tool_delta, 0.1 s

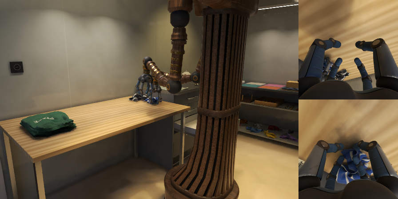R 58 497 2068, -1 100 1, -72 -1 70, 47, tips 0 -33 179, 33 0 179, 0 34 178, -33 0 179. L -43 359 1832, -10 99 10, -41 5 -91, 70, tips 0 45 179, 45 0 179, 0 -45 179, -45 0 179. Base. Camera 1319, 0 22 98, 100 0 0

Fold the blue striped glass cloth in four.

R500498503501500500496t500501500i499500500m500499500r501500500 L500500500t500500500i500500500m500500500r500500500 B500500500
